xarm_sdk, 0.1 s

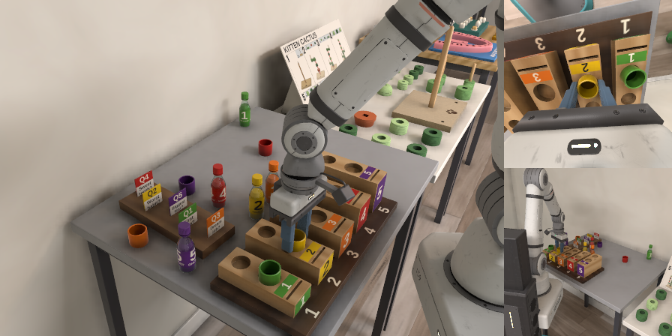R 423 -22 859, 0 0 -100, 58 81 0, 38. Base. Camera 471 610 1417, 5 -84 -54, -100 -6 1
arm.set_servo_cartesian([422.8, -22.2, 859.2, 179.9, 0.1, 144.5])
arm.set_gripper_position(294)
base.move(0.0, 0.0, 0.0)

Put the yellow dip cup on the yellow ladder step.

arm.set_servo_cartesian([422.9, -22.1, 859.0, 179.8, 0.1, 144.5])
arm.set_gripper_position(387)
